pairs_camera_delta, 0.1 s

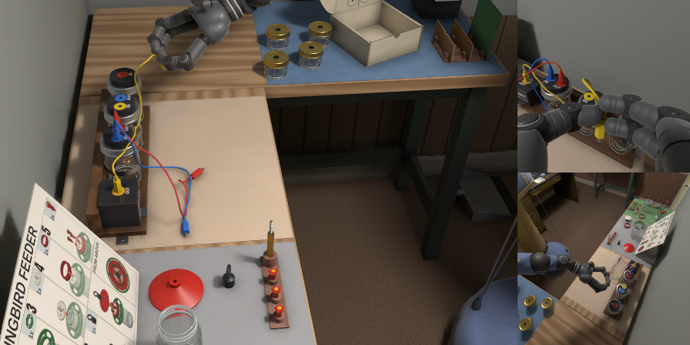R -219 -247 1377, -83 55 4, -45 -71 54, 0, tips 0 -13 158, 15 4 159, -15 12 160. Camera 953, 1 -75 -66

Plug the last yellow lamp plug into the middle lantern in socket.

position x=-37 y=+23 z=-22 rotation rx=-11.2 ry=-4.6 rz=+9.1 thumb thumb_x=+0 thumb_y=+5 thumb_z=-4 index index_x=+0 index_y=-4 index_z=-2 middle middle_x=+0 middle_y=-4 middle_z=-2
